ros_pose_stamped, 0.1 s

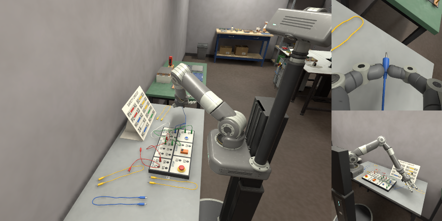R 352 -677 980, 1 -74 -67, -89 -31 33, 4, tips 0 -16 159, 30 126 156, 0 11 161, -30 126 155. Base. Camera 303 886 1844, 10 -85 -51, -99 -13 2
pose: {position: {x: 0.3519, y: -0.6771, z: 0.9796}, orientation: {x: 0.779, y: -0.479, z: 0.216, w: 0.342}}
gripper: {position: 0.0041}
thumb: {thumb_x: 0.0000, thumb_y: -0.0164, thumb_z: 0.1588}
index: {index_x: 0.0303, index_y: 0.1261, index_z: 0.1557}
middle: {middle_x: 0.0000, middle_y: 0.0110, middle_z: 0.1609}
ring: {ring_x: -0.0303, ring_y: 0.1264, ring_z: 0.1554}
base: {forward: 0.0000, left: 0.0000, turn_left: 0.000}

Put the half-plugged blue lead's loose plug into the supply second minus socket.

pose: {position: {x: 0.3553, y: -0.6301, z: 1.0024}, orientation: {x: 0.813, y: -0.441, z: 0.160, w: 0.344}}
gripper: {position: 0.0000}
thumb: {thumb_x: 0.0000, thumb_y: -0.0042, thumb_z: 0.1517}
index: {index_x: 0.0303, index_y: 0.1264, index_z: 0.1556}
middle: {middle_x: 0.0000, middle_y: -0.0079, middle_z: 0.1488}
ring: {ring_x: -0.0303, ring_y: 0.1266, ring_z: 0.1552}
